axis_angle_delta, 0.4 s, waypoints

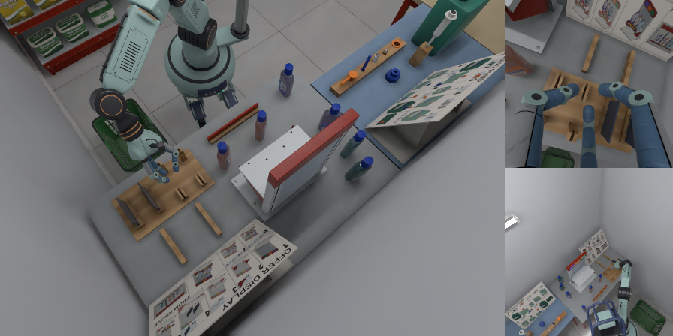R 495 -287 168, 57 19 -80, 16 -98 -12, 32, tips 0 -24 147, 21 12 146, -21 12 146. Base. Camera 854 -183 975, -31 15 -94, 41 91 1

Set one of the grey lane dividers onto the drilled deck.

position: -0.2 -10.3 -7.7; rotation: -0.56 -0.03 0.83 8.9; thumb: 0.0 0.1 0.0; index: 0.0 0.0 0.0; middle: 0.0 0.0 0.0
base: 0.0 0.0 0.0
